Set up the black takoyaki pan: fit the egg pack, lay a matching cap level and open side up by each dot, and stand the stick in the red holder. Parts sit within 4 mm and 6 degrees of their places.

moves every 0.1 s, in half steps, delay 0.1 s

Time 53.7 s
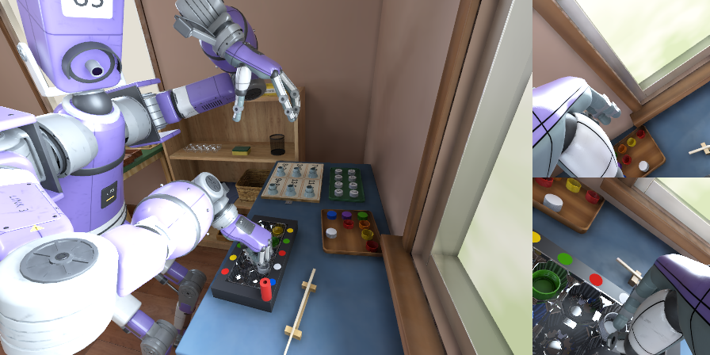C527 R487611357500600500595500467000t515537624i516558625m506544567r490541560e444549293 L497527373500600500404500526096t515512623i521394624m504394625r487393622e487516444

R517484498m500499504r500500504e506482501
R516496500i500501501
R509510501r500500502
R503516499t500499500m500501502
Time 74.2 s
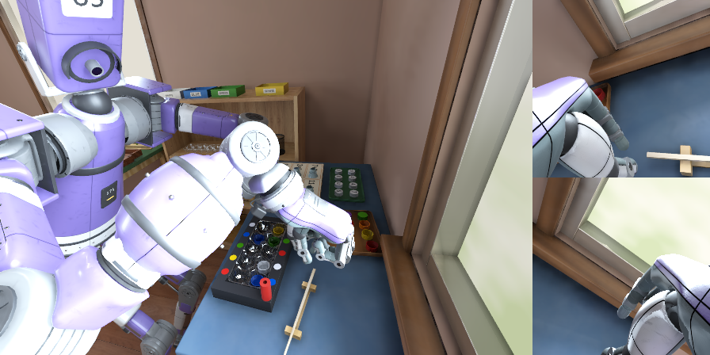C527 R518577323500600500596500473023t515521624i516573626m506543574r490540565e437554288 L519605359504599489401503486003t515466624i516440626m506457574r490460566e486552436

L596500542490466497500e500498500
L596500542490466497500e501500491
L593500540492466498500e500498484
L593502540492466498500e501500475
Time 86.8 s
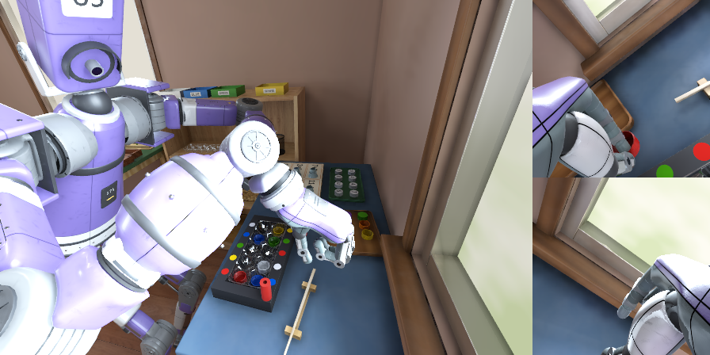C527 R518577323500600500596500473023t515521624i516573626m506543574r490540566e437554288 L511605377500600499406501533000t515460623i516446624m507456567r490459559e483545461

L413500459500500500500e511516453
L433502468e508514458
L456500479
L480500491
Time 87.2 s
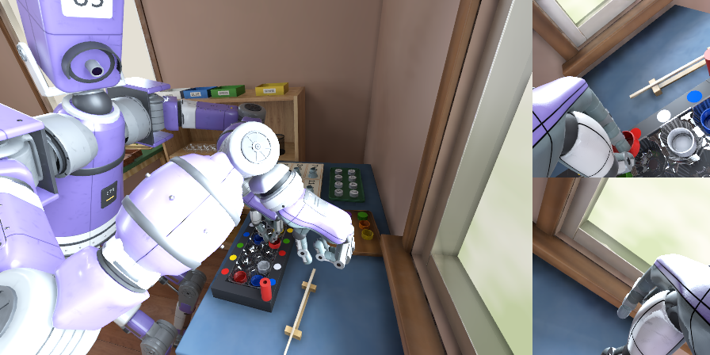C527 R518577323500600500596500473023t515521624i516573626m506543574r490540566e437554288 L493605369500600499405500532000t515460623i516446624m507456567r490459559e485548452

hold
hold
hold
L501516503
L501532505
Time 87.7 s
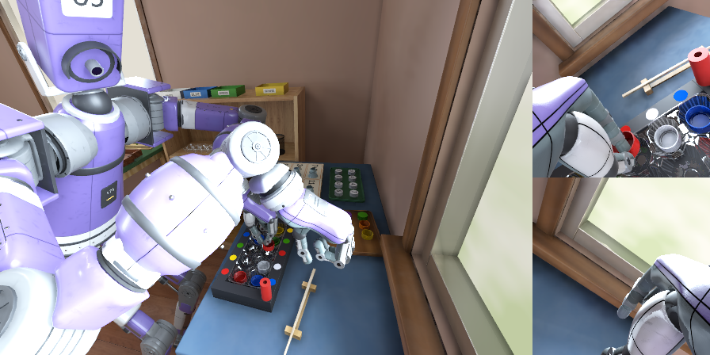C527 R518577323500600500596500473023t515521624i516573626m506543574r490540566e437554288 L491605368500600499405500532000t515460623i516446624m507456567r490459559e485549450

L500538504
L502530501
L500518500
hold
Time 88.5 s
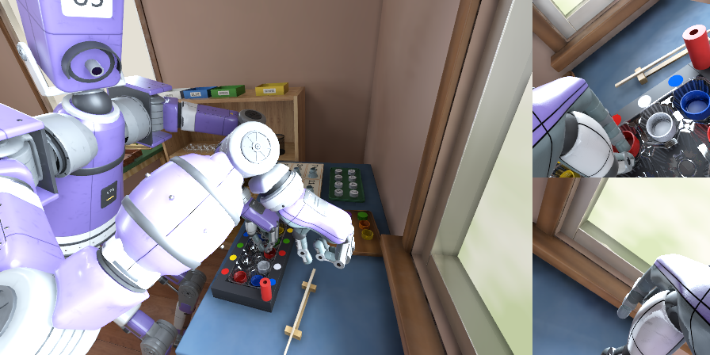C527 R518577323500600500596500473023t515521624i516573626m506543574r490540566e437554288 L491612369500600499405500532000t515461623i516446624m507456567r490459559e484553451

L500500500i500499500
L500496500t500502500i500498500
L503494499
L503490499
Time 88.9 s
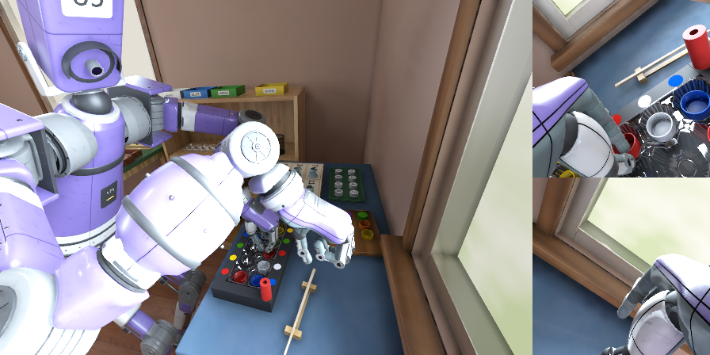C527 R518577323500600500596500473023t515521624i516573626m506543574r490540566e437554288 L491612369500600499405500532000t515462623i516445625m507456567r490459559e484553451

L504486498t500502500i499497500m500500502r500501503
L508482493t500503501m500499504r500501505
L512484491i499497501r500501505e507484492
L511496493t500502501i500498501m500499503r500500504
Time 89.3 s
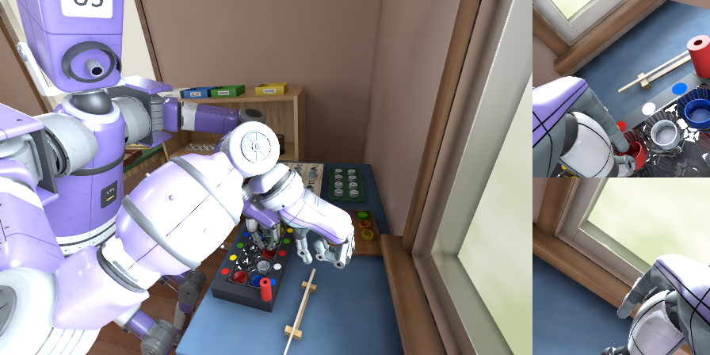C527 R518577323500600500596500473023t515521624i516573626m506543574r490540566e437554288 L492609368500600499405500532001t515465624i516442625m507456570r490460563e484552450

L507508495t500501500
L503516499t500501500i500499500m500500502
L500516500
hold
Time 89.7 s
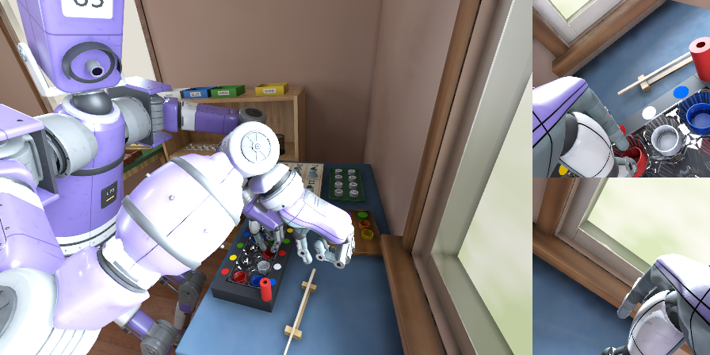C527 R518577323500600500596500473023t515521624i516573626m506543574r490540566e437554288 L493611367500600499405500532003t515466624i516440626m507455572r490460566e485551449

Lm500501501
hold
hold
Lm500500501
hold
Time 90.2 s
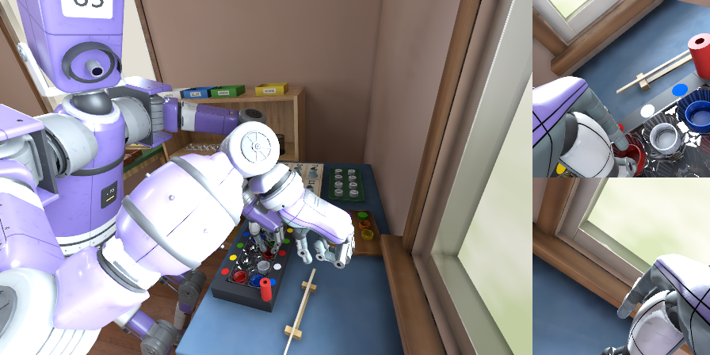C527 R518577323500600500596500473023t515521624i516573626m506543574r490540566e437554288 L493611367500600499405500532003t515466624i516440625m507456574r490460566e485552449

hold
hold
hold
hold
hold
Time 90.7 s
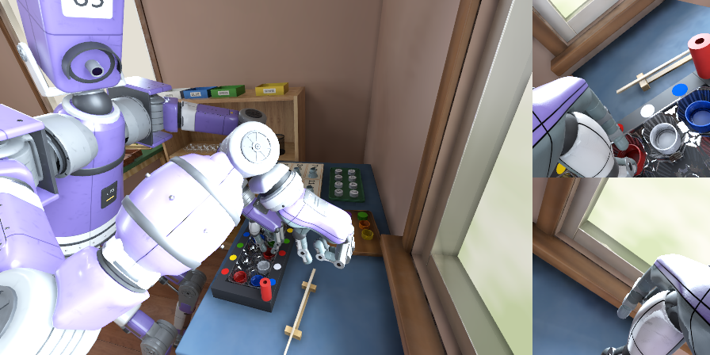C527 R518577323500600500596500473023t515521624i516573626m506543574r490540566e437554288 L493611367500600499405500532003t515466624i516440625m507456574r490460566e485552449

L508482502498494499500
L521466508496486500500
L548464516493478500500
L577476523491474499500e499482522
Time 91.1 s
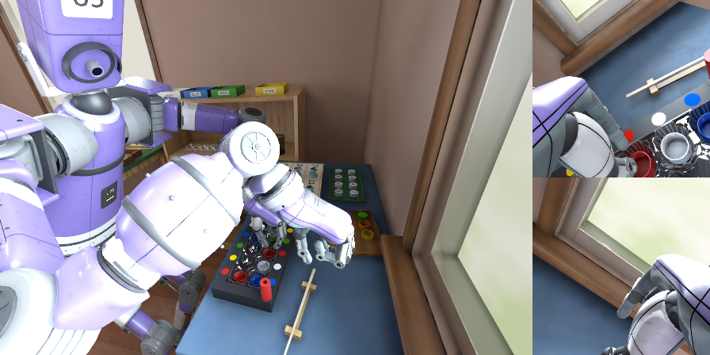C527 R518577323500600500596500473023t515521624i516573626m506543574r490540566e437554288 L496607368500600497404501526003t515466624i516440625m507456574r490460566e485551450

L596490530489472498500e497486526
L602496531489472498500e496492523
L601500533491472499500e496500514
L601500533491470499500e499500506
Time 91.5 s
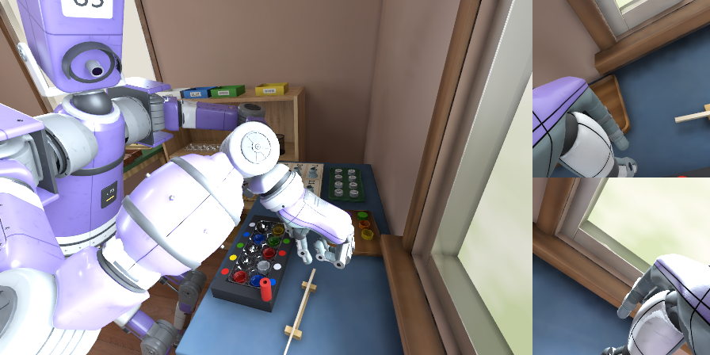C527 R518577323500600500596500473023t515521624i516573626m506543574r490540566e437555288 L516605373501600490400502507003t515466624i516440625m507456574r490460566e484548455

L603502534489470498500e499502502
L604500532489470498500e500500496
L599500532490472497500e503502488
L600500530490472497500e505502480
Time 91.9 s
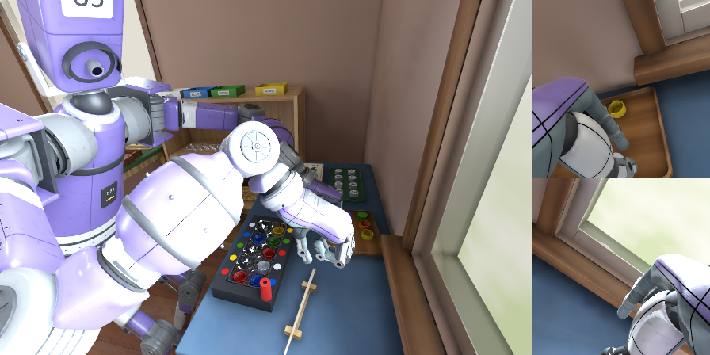C527 R518577323500600500596500473023t515521624i516573626m506543574r490540566e437554288 L537605380504599484401502485003t515466624i516440625m507456574r490460566e484548455

L600500530489472498500e507502472
L596500530489472498500
L577506523492478498500
L556514516495482497500
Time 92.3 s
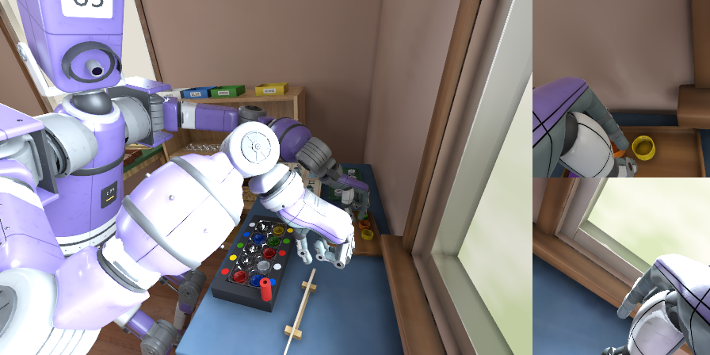C527 R518577323500600500596500473023t515521624i516573626m506543574r490540565e437554288 L558605386508597478406500466003t515466624i516440625m507456574r490460566e485549450

L536522509497486498500
L520524505497488498500
L510518503
hold
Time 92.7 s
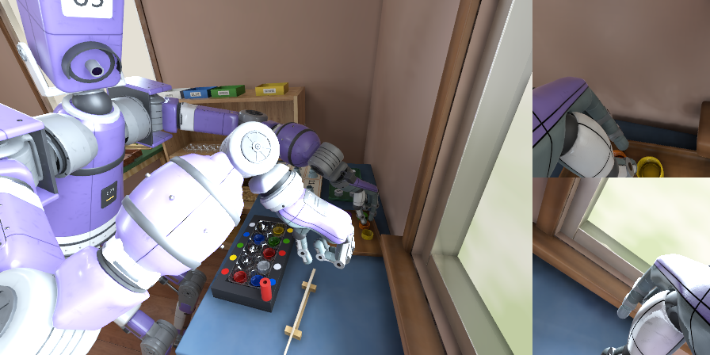C527 R518577323500600500596500473023t515521624i516573626m506543574r490540566e437554288 L565609388511597476410500457003t515466624i516440625m507456574r490460566e486551444

hold
hold
L508514486t500498499i500502499
L516528477t501494498i501506498m500500498r500500498
L513536477t500499500i500501500m499500500r500500501
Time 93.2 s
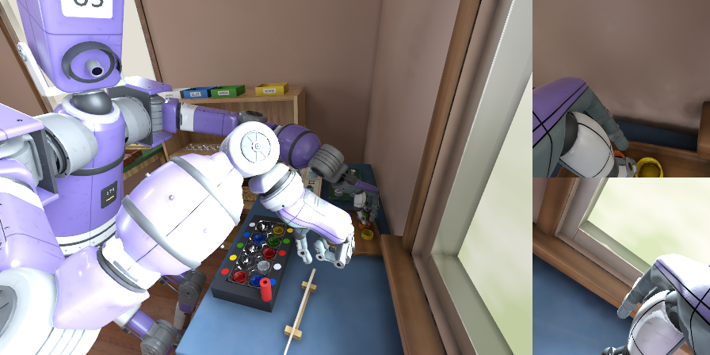C527 R518577324500600500596500473023t515521624i516573626m506543574r490540566e437554288 L566610387512596476410500457003t515466624i516440625m507456574r490460566e486552442

L508532491t500496499i500503499m500500498r500500499
L501522498t500498500m500500497r500500497
Lr500500497
Li500501500m500500497r500500497
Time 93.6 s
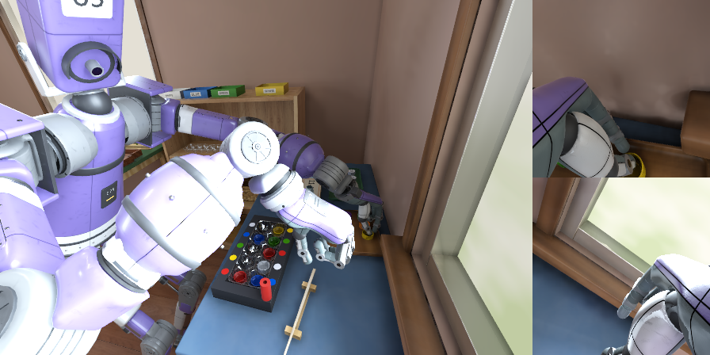C527 R518577323500600500596500473023t515521624i516573626m506543574r490540566e437554288 L567617384511597476410500457000t515462623i516444624m506456572r490460564e485555436

Lm500500497r500500497
Lt500499500i500501500m500500497
Lm500500497r500499498
L500496500i500501500
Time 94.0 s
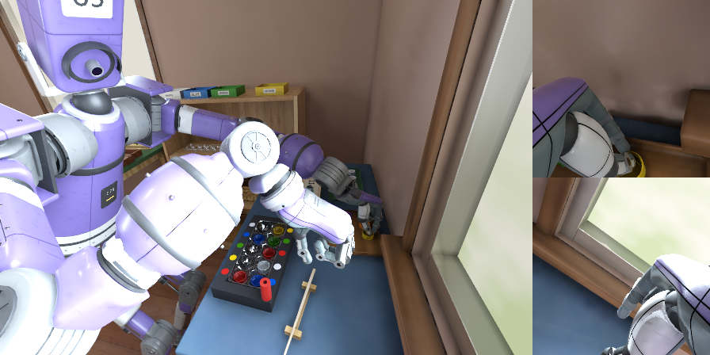C527 R518577323500600500596500473023t515521624i516573626m506543574r490540566e437554288 L567617384511596476410500457000t515461623i516445624m507456568r490459560e485555436

L497474498t500498500
L489450496500502500500i500502500e508472523
L460442489500510500500t500498499e505468547
L429450480499518502500t500497499i500503499
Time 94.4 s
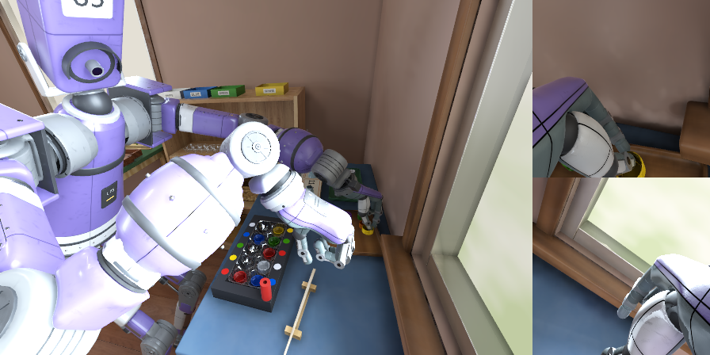C527 R518577323500600500596500473023t515521624i516573626m506543574r490540566e437554288 L566610383512596476409501458000t515461624i516445624m507456567r490459559e486553438

L403470472499526502500
L393490469502528501500
L387502465502530501500e489500547
L385502464499532502500
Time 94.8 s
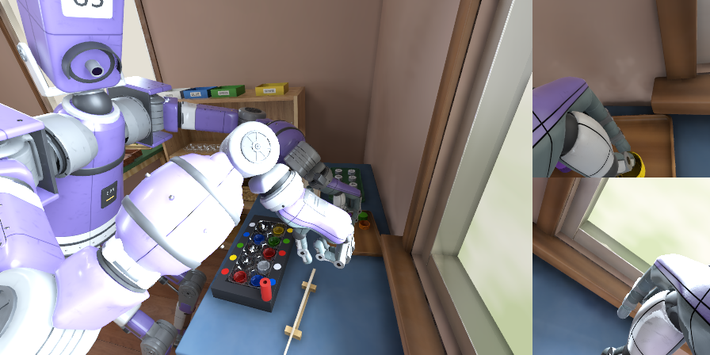C527 R518577323500600500596500473023t515521624i516573626m506543574r490540566e437554288 L545605378507597475403501475000t515460623i516446624m507456566r490459559e485550451

L387502465499532502500
L388502466501530503500
L387504465501530503500e495506509
L389502464499530502500e497504505
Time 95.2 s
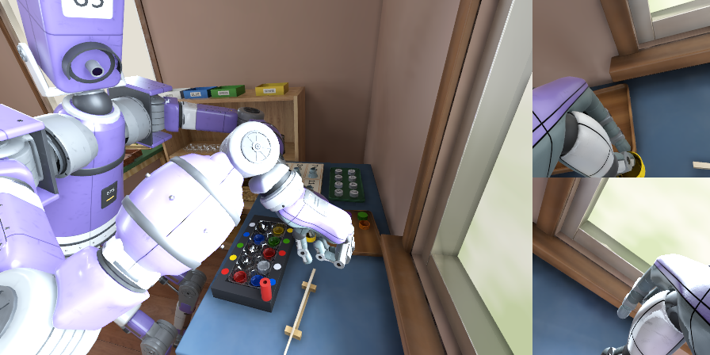C527 R518577323500600500596500473023t515521624i516573626m506543574r490540566e437555288 L522605371501597474400500496000t515460623i516446624m507456566r490459559e483552457

L389502464500532500500e498506499
R500500500 L388502466500532500500e500510493
L391502465500530500500e502512485
L394502467501528503500e503514479
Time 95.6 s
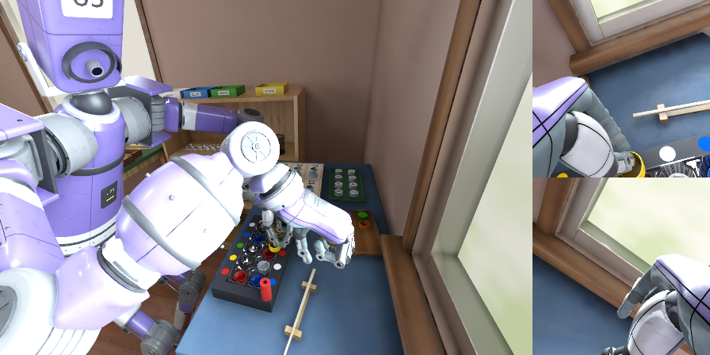C527 R518577323500600500596500473023t515521624i516573626m506543574r490540566e437554288 L498605364496597474402501518000t515460623i516446624m507456566r490459559e482553457

L420502475501522503500e503510479
L444500481499516502500
L474500492
L492500498
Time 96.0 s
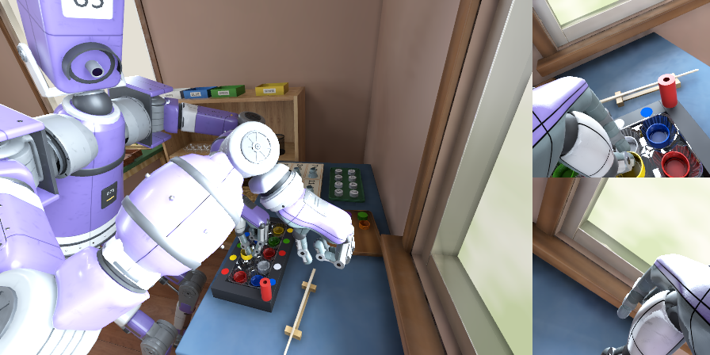C527 R518577323500600500596500473023t515521624i516573626m506543574r490540566e437555288 L483605359492596475405500532000t515460623i516446624m507456566r490459559e483555453

hold
hold
L500516500
L502532501
L500536500
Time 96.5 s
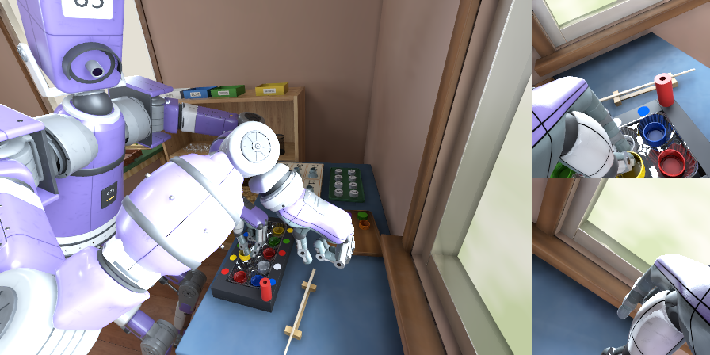C527 R518577323500600500596500473023t515521624i516573626m506543574r490540566e437555288 L482606359492596475405500532000t515460623i516446624m507456566r490459559e483556453

L500528500
L500518500
hold
hold
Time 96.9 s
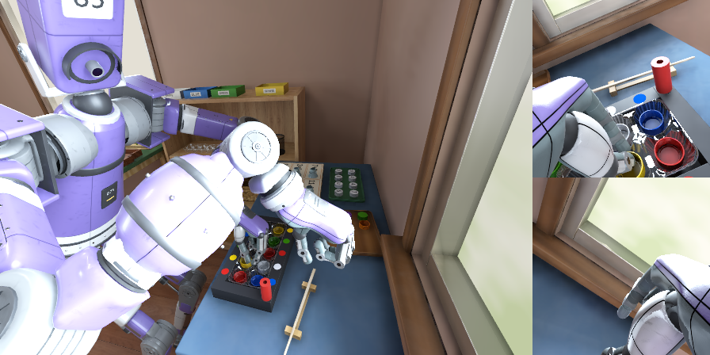C527 R518577323500600500596500473023t515521624i516573626m506543574r490540566e437555288 L482612359492596475405500532000t515460623i516446624m507456566r490459559e481560453

hold
Lt500499500i500501500
L500502500t500501500i500501500
Li500499500
L500500500t500502500i500498500
L498496499
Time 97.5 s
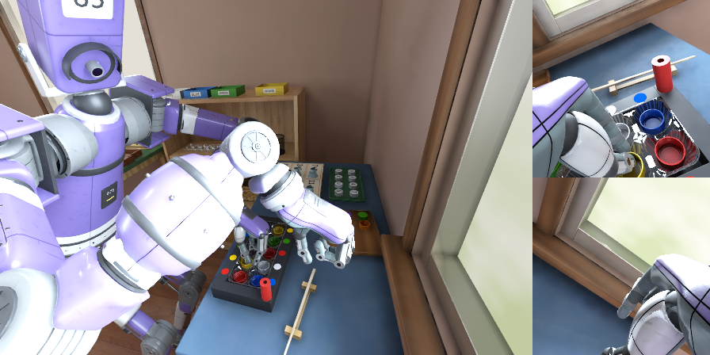C527 R518577323500600500596500473023t515521624i516573626m506543574r490540566e437555288 L483613359492596475405500532000t515461624i516446624m507456566r490459559e481560453

L497494501
L497490501t500502500i499498500m500500502r500501502
L496486502t500503500i499497500m500502504r500501504
L489482503t500503501i499497501m500501504r500501505e505486499
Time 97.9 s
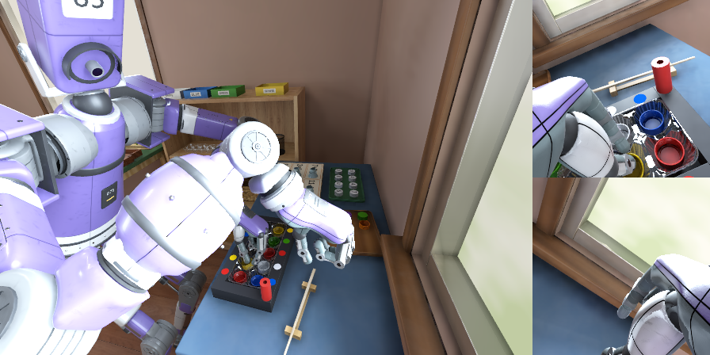C527 R518577323500600500596500473023t515521624i516573626m506543574r490540566e437555288 L482612359492596475405500532000t515463624i516444624m507456567r490459560e481560453

L484482504m500501504r500500504
L487494502i500498501r500500503
L494508503t500501500i500499500m500500502
L497516501m500499502
